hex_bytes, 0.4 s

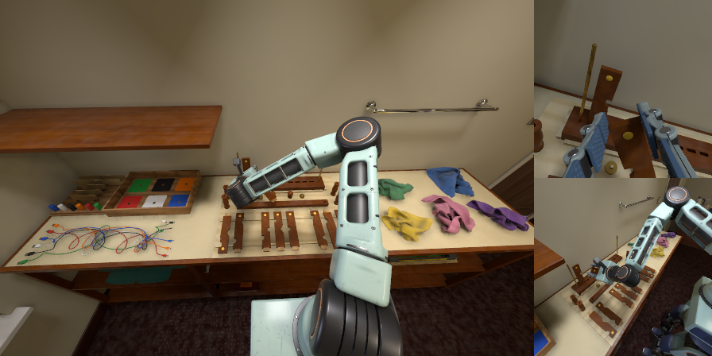R -77 554 598, 2 48 88, 83 -50 26, 40. Base. Camera 814, 0 70 71, 100 0 0

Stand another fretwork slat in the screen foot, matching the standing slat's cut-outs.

99899FA3079CA7ED3EC61800800800
